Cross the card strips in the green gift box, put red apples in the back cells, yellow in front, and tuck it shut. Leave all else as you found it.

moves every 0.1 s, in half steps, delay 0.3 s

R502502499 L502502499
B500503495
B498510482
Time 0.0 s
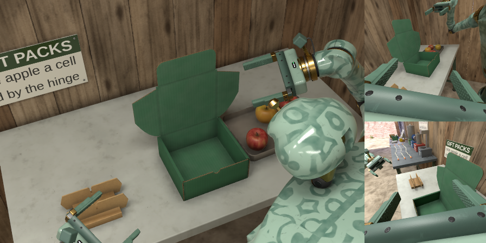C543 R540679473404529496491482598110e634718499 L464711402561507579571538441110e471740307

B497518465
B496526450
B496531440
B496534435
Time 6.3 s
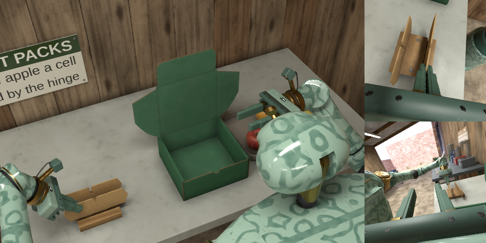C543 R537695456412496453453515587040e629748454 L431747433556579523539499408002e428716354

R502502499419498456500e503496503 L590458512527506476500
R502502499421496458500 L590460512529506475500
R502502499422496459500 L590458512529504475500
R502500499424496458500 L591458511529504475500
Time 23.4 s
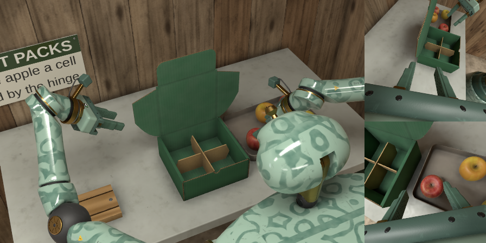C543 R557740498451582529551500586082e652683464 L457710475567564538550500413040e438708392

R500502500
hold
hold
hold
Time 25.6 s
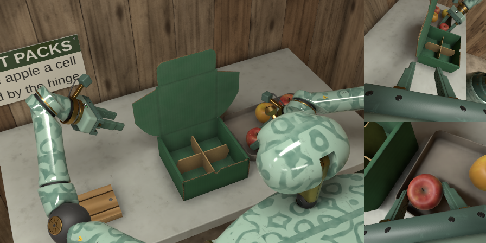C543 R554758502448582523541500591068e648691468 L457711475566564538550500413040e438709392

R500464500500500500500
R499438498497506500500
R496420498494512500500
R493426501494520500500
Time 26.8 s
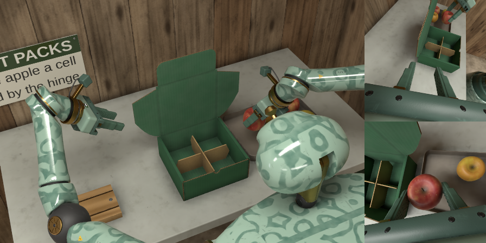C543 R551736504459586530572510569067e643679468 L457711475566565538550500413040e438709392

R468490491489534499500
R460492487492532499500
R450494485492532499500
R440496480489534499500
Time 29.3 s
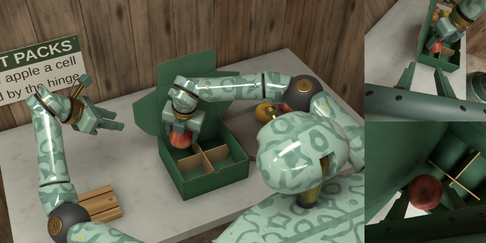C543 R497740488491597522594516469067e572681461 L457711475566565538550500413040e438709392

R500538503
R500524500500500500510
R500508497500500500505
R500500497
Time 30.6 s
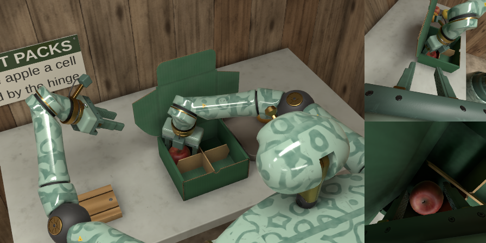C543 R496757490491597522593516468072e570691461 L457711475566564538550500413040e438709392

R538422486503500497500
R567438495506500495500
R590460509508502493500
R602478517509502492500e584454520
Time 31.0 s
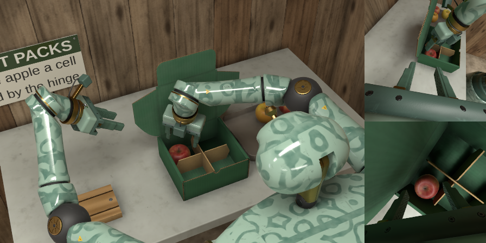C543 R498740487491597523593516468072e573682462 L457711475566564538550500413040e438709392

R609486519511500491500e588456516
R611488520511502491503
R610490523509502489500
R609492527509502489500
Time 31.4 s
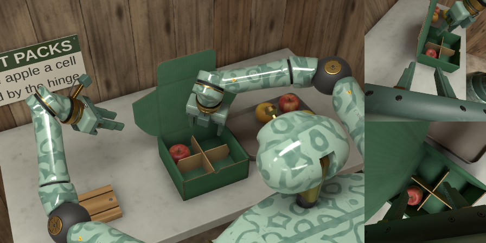C543 R517732490496595530594514469072e589670466 L457711475566564538550500413040e438709392

R607496534511502488500
R602500544512502489500
R594508553512500489500
R589516563512500489504
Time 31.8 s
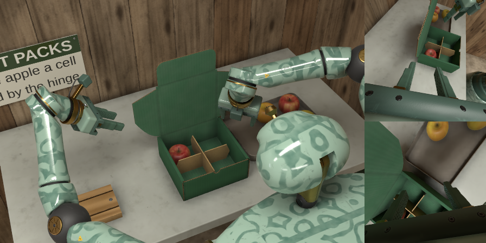C543 R541729496502593537594510469075e608664468 L457711475566564538550500413040e438709392

R582522569511502491500
R573526575511502491504
R570528580512502489500
R567530580512502489503
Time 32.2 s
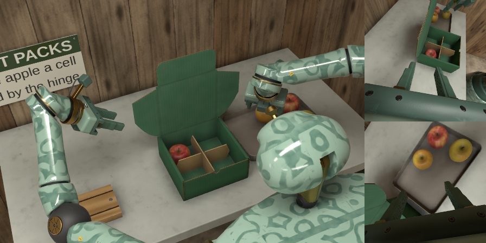C543 R561731508509589545595506469079e623664468 L457711475566564538550500413040e438709392

R564530580512502489500e514518504
R561528577512500492500e514524507
R548522561510500494500e514524507
R535516541507500496500
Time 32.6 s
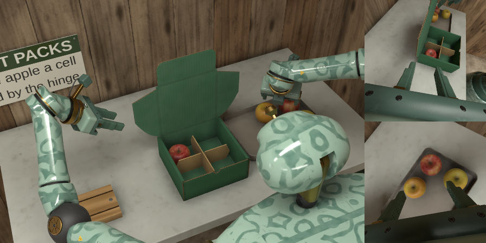C543 R576737526516584552595502468086e630669469 L457711475566564538550500413040e438709392

R517508520
R505502506
R500502500502500499500
hold
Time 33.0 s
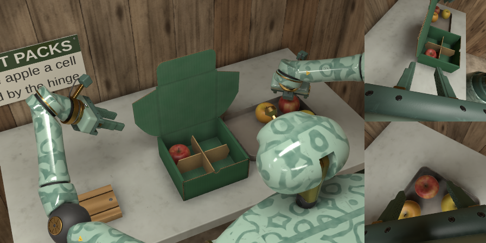C543 R585741538519580557595500468086e632674470 L457711475566565538550500413040e438709392

R500504500
R501522504
R502542509
R503558513
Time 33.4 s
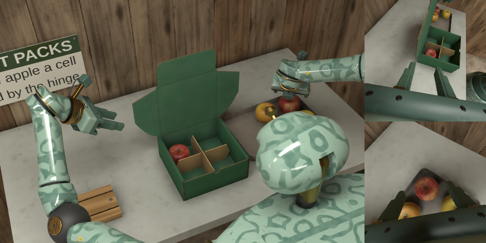C543 R585741538520579558595500468086e632674470 L457711475566565538550500413040e438709392

R503562513500500500486
R502552511
R502536509
R503520503
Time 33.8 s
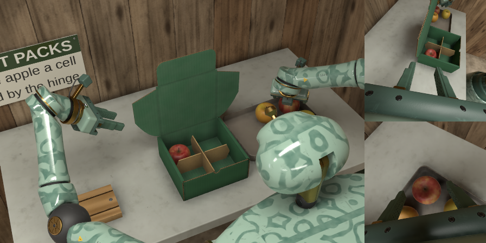C543 R586751541520579557595500468086e631679472 L457711475566565538550500413040e438709392

hold
hold
hold
hold
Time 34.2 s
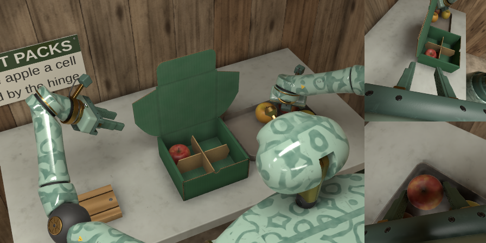C543 R586758542520579557595500468072e629684473 L457711475566565538550500413040e438709392

R500502500500500500493
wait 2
R500500497500500500493
hold
R500500500500500500493
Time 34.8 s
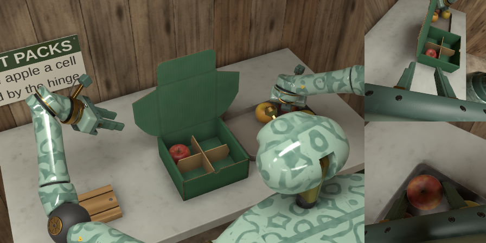C543 R586758543520579557595500468069e629684473 L457711475566565538550500413040e438709392

R500496500
R500474500
R499448496
R484426482498500501500
R467420468495500504500
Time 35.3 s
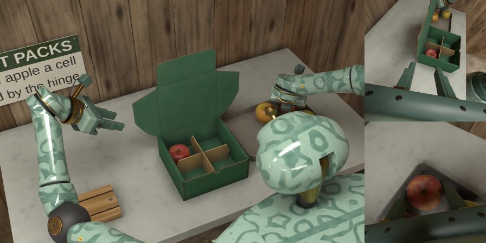C543 R586757543520580557595499468068e629684473 L457711475566565538550500413040e438709392

R447440448492500507500
R431464433489500509500e475464495
R424476425488500508500e469470495
R422480422488500508500e468476496
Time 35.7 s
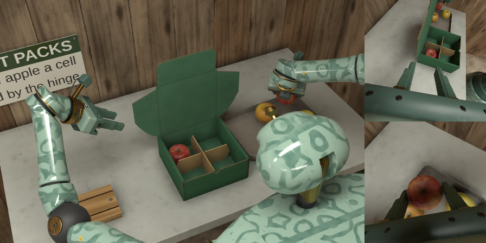C543 R581741538518581556595501468068e630676471 L457711475566564538550500413040e438709392

R420484424488498511500e466482498
R416484428486498512500e456484498
R411488431485500510500
R409490436484498512500
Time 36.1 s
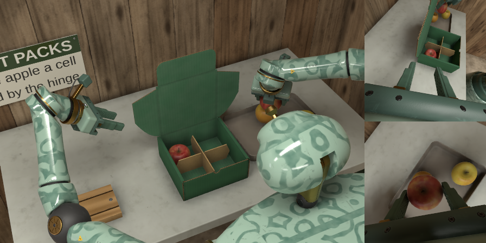C543 R565736522512587549595504468068e624670470 L457711475566564538550500413040e438708392

R405494440483498514500
R400496446483498514500
R398500453483498514500
R401502459482498516500
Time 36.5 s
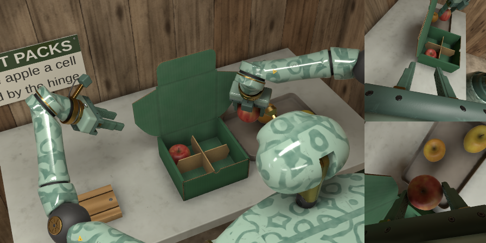C543 R545733507504592538595509469068e614668470 L457711475566565538550500413040e438709392

R423504469485498513500
R448504479491500508500
R474502488495500504500
hold
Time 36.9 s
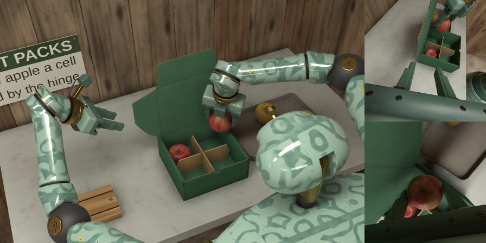C543 R524733497494597525594514468068e599671470 L457711475566565538550500413040e438709392

hold
R503500500501500502500
hold
hold
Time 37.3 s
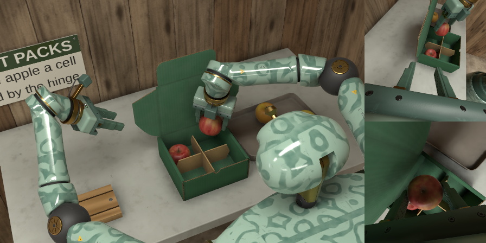C543 R519733495492597522593515468068e594674469 L457711475566565538550500413040e438709392

R498526507
R495552512
R496568514
R496572514
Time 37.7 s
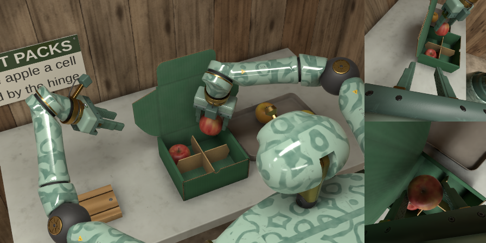C543 R519734495491597523593516468068e595674469 L457711475566564538550500413040e438709392

R498566510
R498560504
R498544501
R498530501500500500510
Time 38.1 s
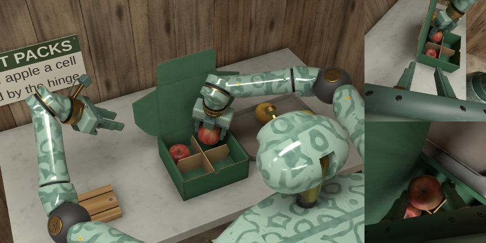C543 R518749499491597522593516468068e592682471 L457711475566565538550500413040e438709392

R500516500500500500506
hold
hold
hold
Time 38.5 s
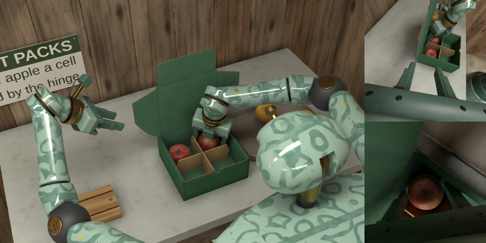C543 R517757500491597522593516468077e591688471 L457711475566565538550500413040e438709392

hold
R502476496
R503450492
R505428485
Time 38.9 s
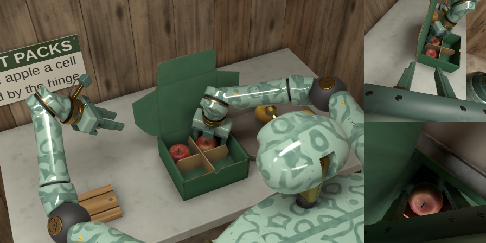C543 R517757500491597523593516468074e591688471 L457711475566564538550500413040e438709392

R513416481
R538420480506492498500
R565434480510484496500
R589454484515478495500
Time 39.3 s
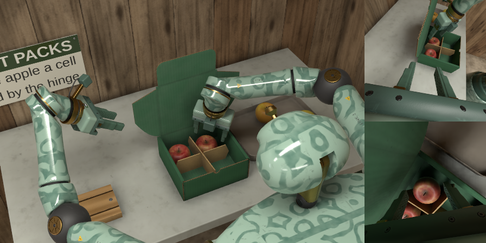C543 R518745497491597523593516468074e592682471 L457711475566564538550500413040e438709392

R601470491518474493503
R602484501519472491500e600466487
R597492514521472490500
R588502534522472492500
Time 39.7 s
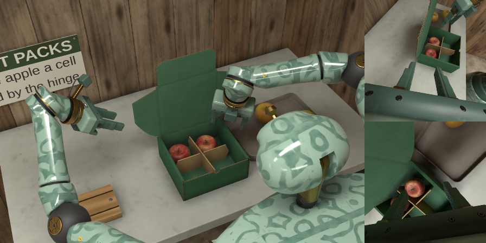C543 R533732494490595531597516482074e607671471 L457711475566564538550500413040e438709392

R575514556520472493505
R563528575519472491500
R548534586519474491504
R539538591520474493500
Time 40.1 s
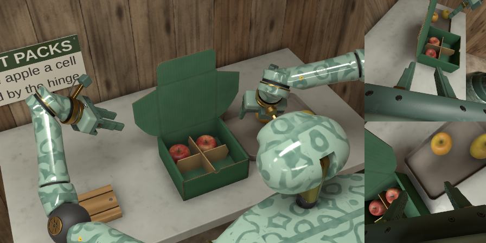C543 R553730500487589544599512505082e629667468 L457711475566564538550500413040e438709392

R535538589519476494500
R529530570515482495500
R519520547510488496500
R510512523
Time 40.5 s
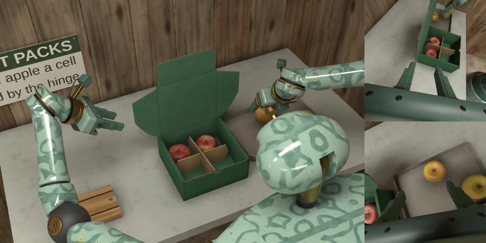C543 R564737519482583553596503527086e639674468 L457711475566564538550500413040e438709392

hold
R500500500501500502500
hold
hold
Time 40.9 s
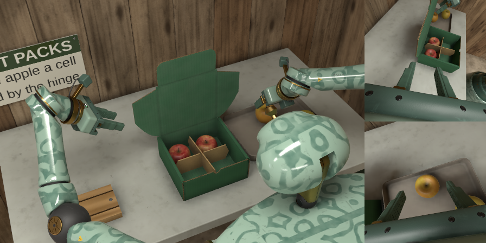C543 R567741528480580556594499534086e642678468 L457711475566565538550500413040e438709392

R497522505e493504504
R493544514e482514510
R494560518e478526514
R494564518500500500486e484530512
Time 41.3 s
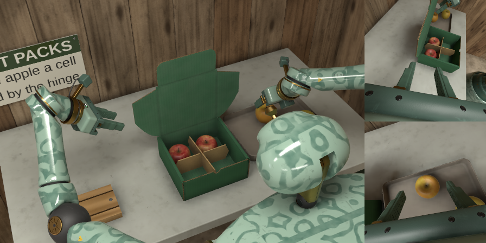C543 R567741528480580557594500534086e642679468 L457711475566564538550500413040e438709392

R496552514
R497538508
R498522504
hold
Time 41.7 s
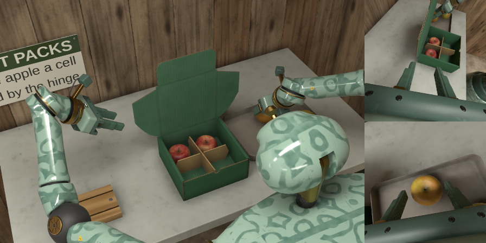C543 R566754532480580556594500534072e638684471 L457711475566565538550500413040e438709392

hold
hold
hold
hold
R502502499500500500493
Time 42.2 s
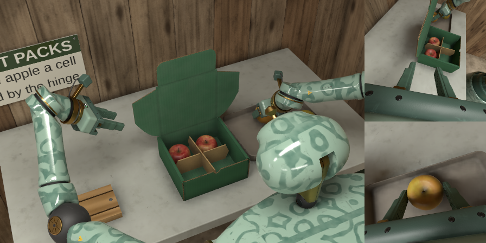C543 R565758533480580556594500534072e636687472 L457711475566565538550500413040e438709392

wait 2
R500502500500500500493
R500486500
R500462500
R494434490499496498500
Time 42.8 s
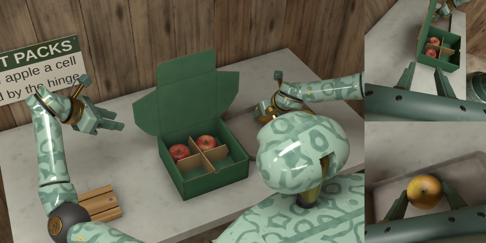C543 R565758533480580556594500534069e636687472 L457711475566564538550500413040e438709392

R485416473496490495500
R472422456492484491500
R460448439487476485500e478446493
R453468427484472482500
